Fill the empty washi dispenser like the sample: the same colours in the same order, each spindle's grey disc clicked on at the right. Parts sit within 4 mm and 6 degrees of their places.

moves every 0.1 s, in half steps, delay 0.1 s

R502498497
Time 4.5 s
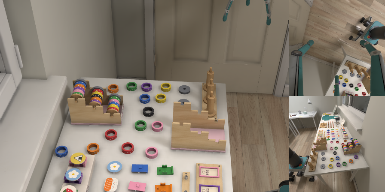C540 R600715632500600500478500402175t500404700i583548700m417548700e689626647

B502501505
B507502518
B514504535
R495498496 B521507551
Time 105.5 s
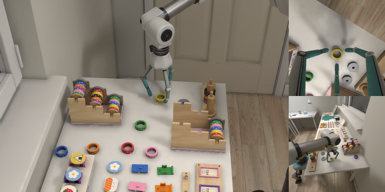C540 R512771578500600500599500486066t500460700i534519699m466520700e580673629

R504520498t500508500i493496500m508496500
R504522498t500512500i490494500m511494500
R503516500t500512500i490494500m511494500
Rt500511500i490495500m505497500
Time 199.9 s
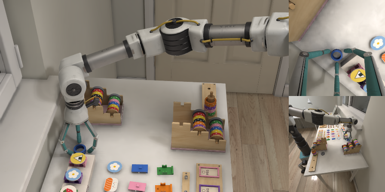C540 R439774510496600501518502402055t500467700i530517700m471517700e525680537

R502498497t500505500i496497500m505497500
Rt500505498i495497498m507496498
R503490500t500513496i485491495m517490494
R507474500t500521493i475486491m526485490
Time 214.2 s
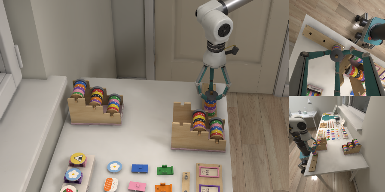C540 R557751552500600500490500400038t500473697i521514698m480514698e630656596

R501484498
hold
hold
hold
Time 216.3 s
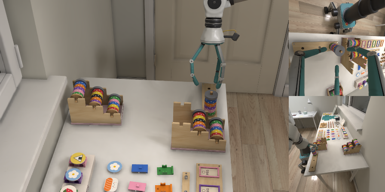C540 R556744560496589454441461429081t500453700i541524699m459524700e647659592

R500532533438554465500e466530512
R500534530438550463500e453534515
R499536524442544463500e445536516
R501536518446538462500e434534517
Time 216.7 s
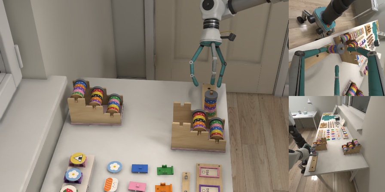C540 R556748564493568427416456467081t500453700i541524699m459524700e643664593

R500534513452530464500e428528515
R500530510458524466500e430526512
R501522506468518473500e436514511
R500516503477512480500e443500509
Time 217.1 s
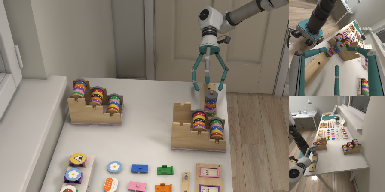C540 R556752566491547412405469493081t500453700i541524699m459524700e633668595

R500510500484508485500e439486511
R500510500487506487500e432476511
R501512498485506486500e410466512
R501514498484508485500e393468511
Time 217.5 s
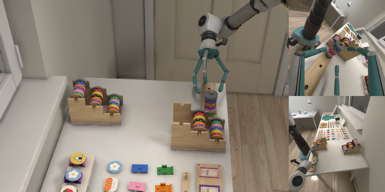C540 R556754566491540409403476500081t500453700i541524699m459524700e625667597

R501518498477508480500
R500524497474508478500
R501526496473508477500
R500526493474508478500
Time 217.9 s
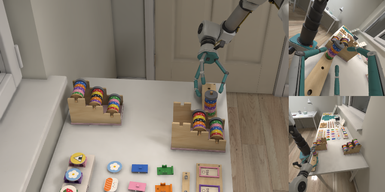C540 R556757566490528404401489507081t500453700i541524699m459524700e608663598

R500524490481506483500
R501522488487504487500
hold
hold
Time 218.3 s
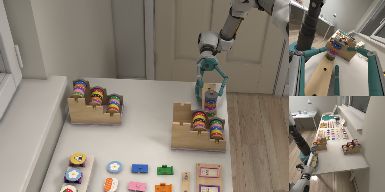C540 R555761565489518402401499511081t500453700i541524699m459524700e594669596

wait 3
R502496497
hold
hold
R502494497
hold
hold
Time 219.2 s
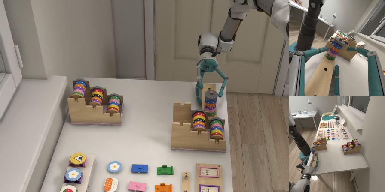C540 R555761565489518402401500511081t500453700i541524699m459524700e592670596

R502496497
hold
R502496494
R502496484
R499496472
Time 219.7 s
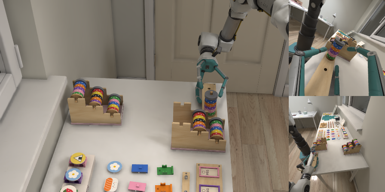C540 R556761565489518402401500511081t500453700i541524699m459524700e593669596

R498496453
R497494442
R498496446
R500496457
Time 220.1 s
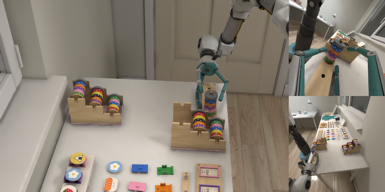C540 R555761558489518402401500511081t500453700i541524699m459524700e595668596

R501496476
R501496486
hold
hold
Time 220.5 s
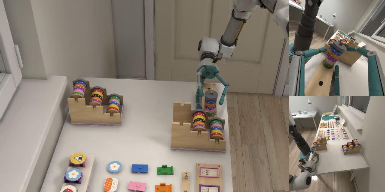C540 R555761554489518402401500511081t500453700i541524699m459524700e597667597

hold
R500502500t500503500i498499500m502498500
R499508502t500508500i493496500m507496500
R497510500t500512500i490494500m510494500
Rt500512500i490494500m511494500
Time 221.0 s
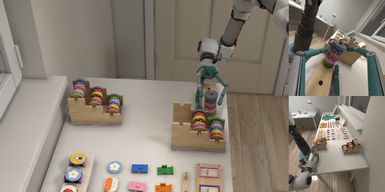C540 R554762554489518402401500511072t500458700i537522699m463521700e596667596

R501502498t500512500i490494500m511494500
Rt500499500i490494500m511494500
Ri490494500m506496500
Ri490494500m499500499
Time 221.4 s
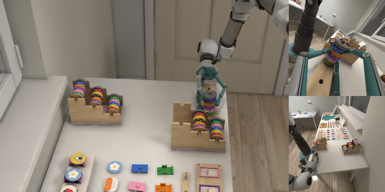C540 R554763554489518402401500511050t500464700i525514700m476515700e594668596

Rt500510498i496499498m503497498
Rt500521496i484491494m518489494
Rt500532492i473484487m533481487
R501492498499500502500t500537488i465477482m536479483
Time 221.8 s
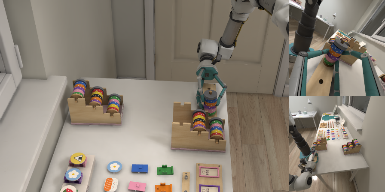C540 R554763554490518402401500511037t500466699i516513698m484512698e594668596

R501476498t500537488i474477486m528479486
R500456497502498504500t500539487i477476487m529477485
R499438494511492521500t500537489i479474488m530476485
R496428492524486541500i479473488
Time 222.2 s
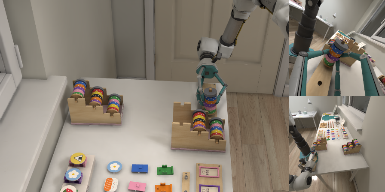C540 R554760554490518402401499510031t500468698i510513696m486512697e596667597

R495428486534478561500i478472487m528474485
R492432484539472570500e570428501
R491438483540466573500i476472485m525474485e547428498
R489444479541462572500
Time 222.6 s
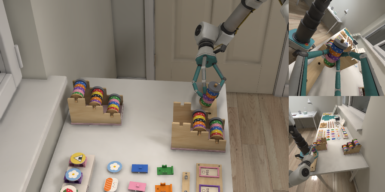C540 R553750552493533406405468496031t500467699i512511697m488512697e613658598

R484444475541456574500i477472486m524474486
R485446473539454570500
R483450472536450568500t500537488i478472486m523473486
R482454471536446565500
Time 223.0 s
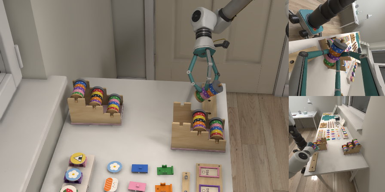C540 R551743549498552415430438464031t500467699i512511697m488512697e620647597

R481456468535442562500i479472486m522473486e525494497
R481458465535440560500
R480462464533438556500i480472487m520473487
R479464461533434553500
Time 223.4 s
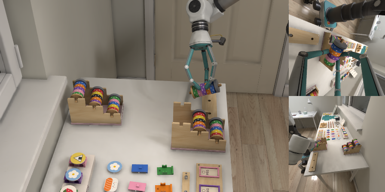C540 R548738546502566425465431437031t500467699i512511697m488511697e626644596

R476466459531430549500
R474468458530428546500i481471487m519473487
R476470456530424543500e460522507
R474472455530424540500t500538488i482471487m518473488
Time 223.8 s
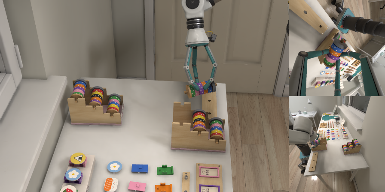C540 R544733540507582443517442420031t500466699i512511697m488511697e624645597

R474474452528420536500
R472478451529420532500i483471488m516473489
R472482448527418528500
R470486447527416523500
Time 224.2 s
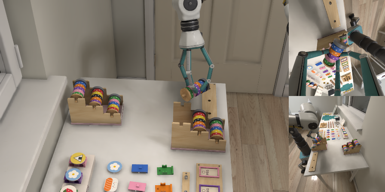C540 R540731534511591461562463431031t500466699i512510697m488511697e614649598

R470490447525414519500i484470488m515472489
R468494446523414515500
R470502447521420511500
R473512449520430507500m514472489
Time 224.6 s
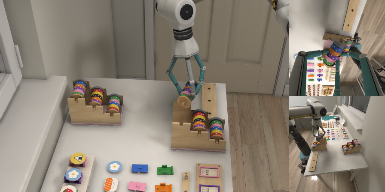C540 R535730527515597481591479464031t500466699i512510697m488510697e596657597

R482522461515454504500
R490528477509476502500i485471489m513471490
R497522490
hold
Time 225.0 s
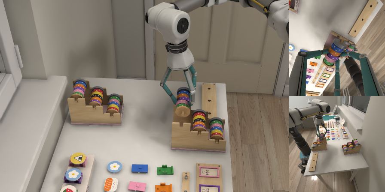C540 R532734522517598493598483487031t500465699i511509697m487510697e580664593

hold
hold
hold
hold
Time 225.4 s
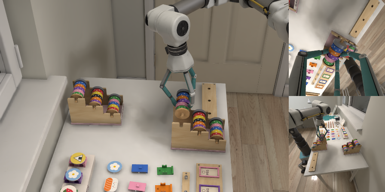C540 R532735522516598493598483488031t500465699i511509697m487509698e580664592

hold
R502498497
hold
hold
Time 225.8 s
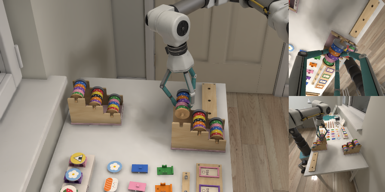C540 R532735522516598493598483487031t500465699i511509697m487509698e580664592

R503498500
hold
hold
hold
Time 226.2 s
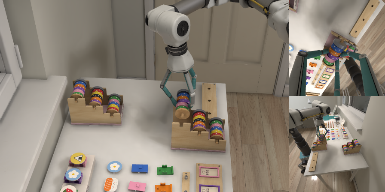C540 R532735522516598493598483487031t500465699i511509697m487509698e580664592

hold
Rt501540487i486472489m513472489
hold
hold
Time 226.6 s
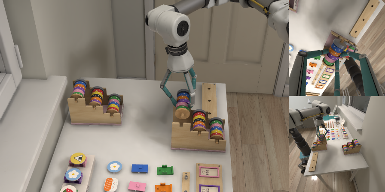C540 R532735522516598493598483487031t500465699i511509697m486509698e580664592

hold
hold
hold
hold
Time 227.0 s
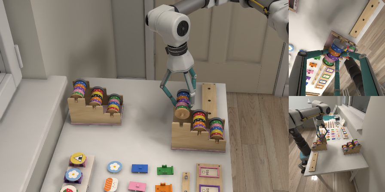C540 R532735522516598493598483487031t500465699i511509697m486509698e580664592

hold
hold
hold
hold
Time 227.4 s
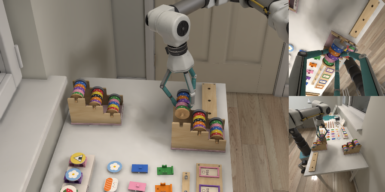C540 R532735522516598493598483487031t500465699i511509697m486509698e580664592

hold
R502498497500498500500
R501506496503496500500
R498514496
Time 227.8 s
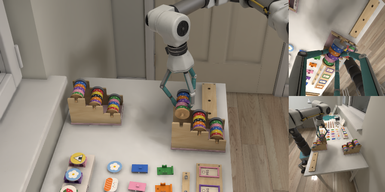C540 R532735522516598493598483488031t500465699i511509697m486509698e580664592

R498520496506496499500
R498520496
R501516496
R501510496496500502500
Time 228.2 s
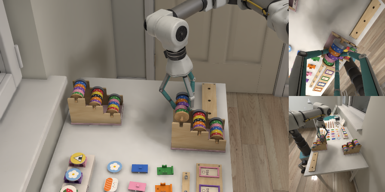C540 R531739522517598496598482489031t500465699i511509697m486509698e578666592

R503510500489500501500
R504512505483500502500
R505518506480500503500
R502520507483500502500
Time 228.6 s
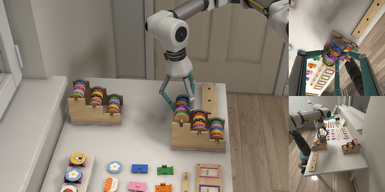C540 R531741522517598490598483490031t500465699i511509697m486509697e580665592

R502520504489500501500t501541487i485472489m512472490
R502518501
R503516500
R503514500
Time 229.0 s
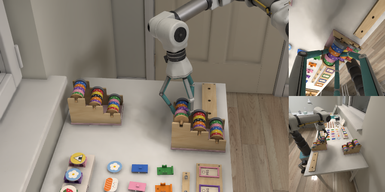C540 R531745523516597484598483492031t500465699i510509697m486509698e584664594

R501510498
R501508498
hold
hold
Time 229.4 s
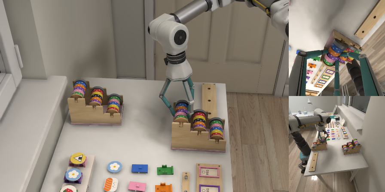C540 R531747523516597484598483492031t500465699i510509697m486509698e584664594

hold
hold
hold
hold
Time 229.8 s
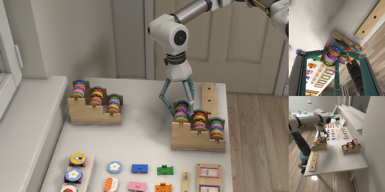C540 R531747523516597484598483492031t500465699i510509697m486509698e584664594

hold
hold
hold
hold
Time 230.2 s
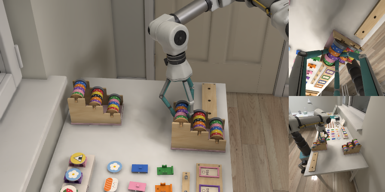C540 R531747523516597484598483492031t500465699i510509697m486509698e584664594

hold
hold
hold
hold
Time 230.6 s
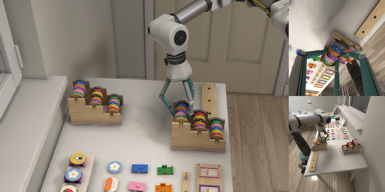C540 R531747523516597484598483492031t500465699i510509697m486509698e584664594

hold
hold
hold
hold
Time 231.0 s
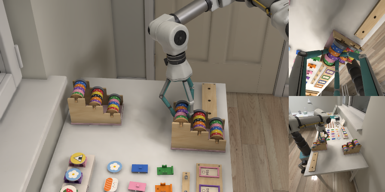C540 R531747523516597484598483492031t500465699i510509697m486509698e584664594

hold
hold
hold
hold
